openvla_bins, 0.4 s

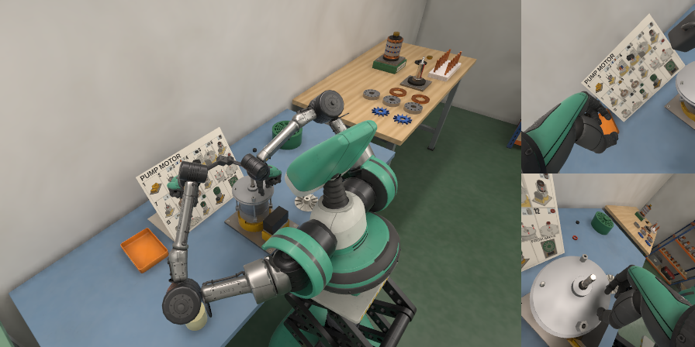R 18 55 1208, 4 75 66, 44 -61 66, 17, tips 15 23 124, 16 65 125, 7 44 74, -10 40 66, -21 40 59. L -224 84 1060, 3 75 66, 63 50 -60, 14, tips 15 -27 124, 15 -68 126, 6 -44 74, -10 -40 66, -21 -40 59. Base. Camera 1056, -3 -75 -66

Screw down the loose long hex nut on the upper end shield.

127 123 134 128 128 128 56 128 128 128 128 133 128 128 128 128 128 128 128 128 128 128 128 128 128 128 128 128 38 128 128 128 128 128 128 128 128 128 128 128 128 128 128 128 128 128 128
